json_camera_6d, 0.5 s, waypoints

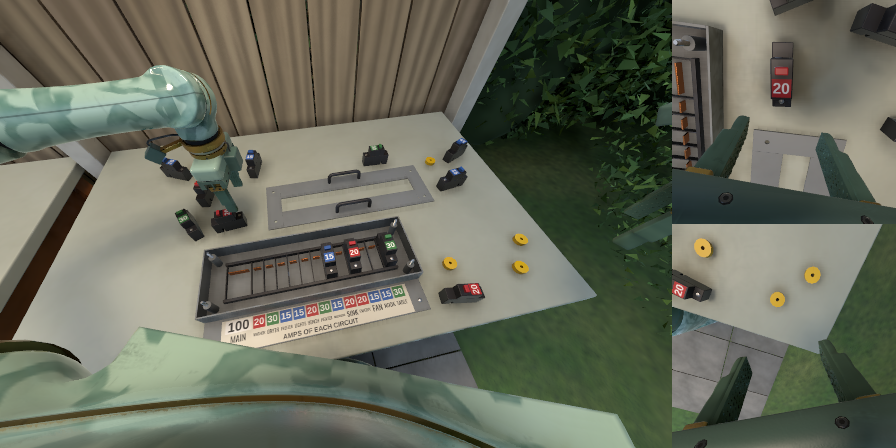R 445 1 334, 0 55 84, 72 -58 39, 66. L -230 -68 507, 0 57 82, -11 -82 56, 66. Base. Head 9 56. Camera 491, 0 -55 -83
{"right": {"position": [0.445, 0.001, 0.334], "rotation": [-0.698, -0.599, 0.392, 0.716, -0.582, 0.385], "gripper": 0.066}, "left": {"position": [-0.230, -0.068, 0.507], "rotation": [-0.994, 0.088, -0.059, -0.105, -0.819, 0.564], "gripper": 0.066}, "base": [0.000, 0.000, 0.000], "head": [0.155, 0.983]}

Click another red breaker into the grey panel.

{"right": {"position": [0.445, 0.001, 0.334], "rotation": [-0.698, -0.598, 0.393, 0.716, -0.583, 0.385], "gripper": 0.066}, "left": {"position": [-0.363, -0.122, 0.570], "rotation": [-0.998, 0.043, -0.036, -0.056, -0.825, 0.562], "gripper": 0.066}, "base": [0.000, 0.000, 0.000], "head": [0.152, 0.982]}
